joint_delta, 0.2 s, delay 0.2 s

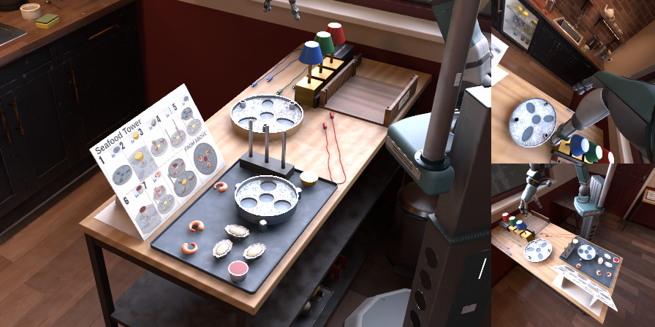R joints -34 21 80 43 0, 570 360 1296, 0 0 -100, 83 56 0, 96, tips 15 -12 123, 21 106 124, 4 106 125. Torso joints 744. Base. Camera -1086 972 2016, 77 -23 -60, -29 -96 -1

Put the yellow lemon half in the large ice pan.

R500497502500500500 B534502568
